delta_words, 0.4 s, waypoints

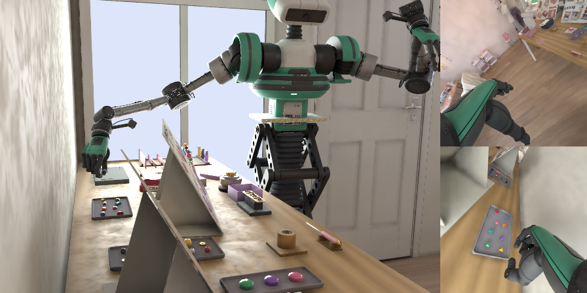R -385 314 1328, 0 100 1, -2 1 -100, 13, tips 17 26 106, 17 65 107, 6 44 74, -10 40 66, -22 39 60. L 649 -48 1352, 0 100 0, -21 0 98, 96, tips 15 12 123, 21 -106 124, 4 -106 125, -13 -107 122, -28 -104 102. Base. Camera 391, 0 15 99, 100 -1 0

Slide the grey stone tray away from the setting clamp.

R left 3 down 23 away 1 tipaway 0 close 1t500501499i500501500m500500501r500500501l500500500 L right 0 B500500500
